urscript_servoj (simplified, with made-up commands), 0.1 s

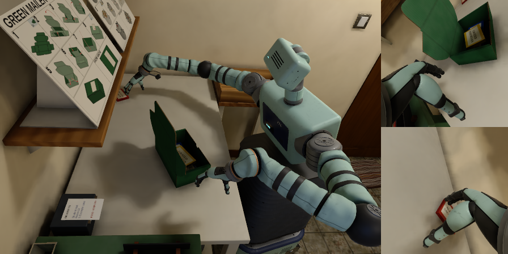R joints 54 76 -19 56 103 -71 -18, 635 -590 51, 7 -21 -97, 95 31 0, 81, tips 13 -11 103, 18 89 104, 4 90 105. L joints 98 91 -69 131 102 -64 51, 487 183 132, 0 0 -100, -80 60 0, 81, tips 12 10 103, 17 -89 104, 3 -90 105. Torso joints 119. Base. Camera 776 648 824, -29 -72 -64, -95 31 8
right: servoj([0.9487, 1.3274, -0.3315, 0.9760, 1.8039, -1.2322, -0.3151])
right: rq_move(0)
right: set_thumb([0.013, -0.011, 0.103])
right: set_index([0.018, 0.089, 0.104])
right: set_middle([0.004, 0.090, 0.105])
left: servoj([1.7082, 1.5832, -1.1990, 2.2900, 1.7727, -1.1095, 0.8825])
left: rq_move(0)
left: set_thumb([0.012, 0.010, 0.103])
left: set_index([0.017, -0.089, 0.104])
left: set_middle([0.003, -0.090, 0.105])
set_torso([0.119])
set_base([0.000, 0.000, 0.0000])

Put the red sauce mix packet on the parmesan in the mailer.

right: servoj([1.0211, 1.2672, -0.3893, 0.9354, 1.6068, -1.1231, -0.3439])
right: set_thumb([0.013, -0.010, 0.103])
right: set_index([0.018, 0.090, 0.104])
right: set_middle([0.003, 0.090, 0.105])
left: servoj([1.7078, 1.5839, -1.1988, 2.2902, 1.7731, -1.1087, 0.8817])
left: set_thumb([0.012, 0.009, 0.103])
set_base([0.000, 0.000, -0.0002])
